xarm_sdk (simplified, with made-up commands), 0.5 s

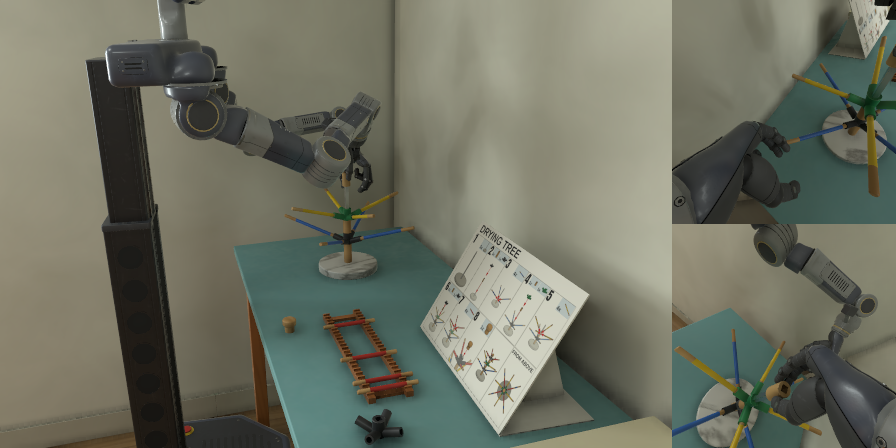R 464 189 297, 2 1 -100, -23 97 0, 17, tips 15 29 124, 24 61 126, 6 62 125, -10 43 56, -22 42 51. L 523 396 203, -31 -19 -93, -86 48 19, 43, tips 15 -18 125, 24 -76 125, 6 -76 125, -10 -40 66, -21 -39 60. Base. Camera 158 -1484 718, 15 94 -32, 99 -17 -3
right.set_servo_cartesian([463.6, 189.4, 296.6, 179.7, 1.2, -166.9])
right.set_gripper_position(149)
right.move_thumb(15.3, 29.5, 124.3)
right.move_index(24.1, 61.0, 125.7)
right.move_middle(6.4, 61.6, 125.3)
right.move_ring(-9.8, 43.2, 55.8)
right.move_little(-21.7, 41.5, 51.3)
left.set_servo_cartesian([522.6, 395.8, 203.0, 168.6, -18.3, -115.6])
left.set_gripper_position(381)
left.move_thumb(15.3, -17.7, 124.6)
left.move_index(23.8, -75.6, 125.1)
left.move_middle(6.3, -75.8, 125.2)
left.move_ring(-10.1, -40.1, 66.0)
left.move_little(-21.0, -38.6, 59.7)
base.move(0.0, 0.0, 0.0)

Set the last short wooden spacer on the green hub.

right.set_servo_cartesian([463.7, 189.2, 290.6, 179.8, 1.2, -167.0])
right.set_gripper_position(20)
right.move_thumb(15.9, 40.3, 121.3)
right.move_index(23.0, 55.1, 123.5)
right.move_middle(6.2, 56.0, 123.2)
right.move_ring(-9.9, 43.5, 55.6)
right.move_little(-21.4, 41.5, 51.3)
left.set_servo_cartesian([522.7, 395.6, 203.1, 168.6, -18.2, -115.6])
left.set_gripper_position(379)
left.move_thumb(15.3, -17.8, 124.6)
left.move_index(23.7, -75.7, 125.1)
left.move_middle(6.3, -75.9, 125.1)
left.move_ring(-10.1, -40.1, 66.2)
left.move_little(-21.4, -38.7, 59.0)
base.move(0.1, 0.0, 0.0)
